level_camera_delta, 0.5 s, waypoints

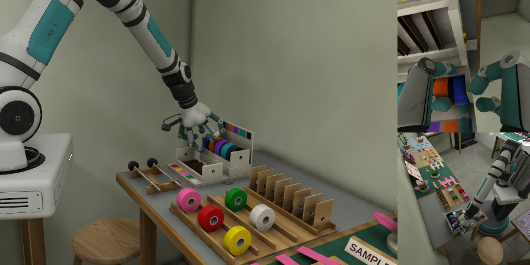R 40 383 1198, 40 89 22, 45 -40 80, 60, tips 0 -33 145, 25 -8 109, 16 22 109, -31 44 148, -26 -9 108. Base. Camera 448, 1 28 96, 100 -4 0

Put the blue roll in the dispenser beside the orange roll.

R500470482498500504502t500501499i500500500m500499500r498501498l500500500 B500500500
